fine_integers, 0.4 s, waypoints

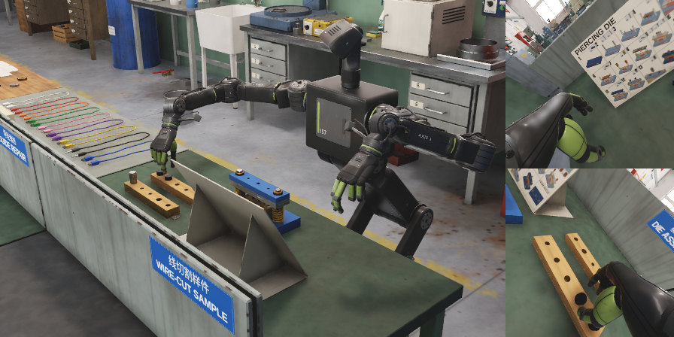R 527 -398 78, 0 1 -100, 88 48 1, 26, tips 15 18 125, 15 75 125, 6 44 74, -10 40 66, -22 39 60. L 439 391 209, 0 -1 -100, -100 -1 0, 68, tips 15 -5 124, 24 -88 126, 6 -89 125, -10 -40 66, -21 -39 59. Base. Camera 1504 1344 939, -56 -72 -41, -78 63 -3
52672,-39778,7835,-15992,-26969,-170,2594,1495,1820,12456,1536,7473,12544,620,4354,7429,-976,4015,6620,-2155,3923,5966,43857,39122,20947,22242,-22087,3,6830,1544,-527,12411,2364,-8836,12552,613,-8877,12541,-1002,-4005,6602,-2123,-3920,5947,0,0,0

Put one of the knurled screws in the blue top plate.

52826,-40064,7716,-15869,-27030,-162,2619,1488,1809,12454,1507,7459,12553,614,4430,7446,-1005,4020,6670,-2121,3874,5899,43880,39460,20985,22326,-22076,-56,6791,1535,-469,12398,2353,-8902,12543,609,-8859,12539,-1010,-4012,6561,-2130,-3931,5946,2,13,2
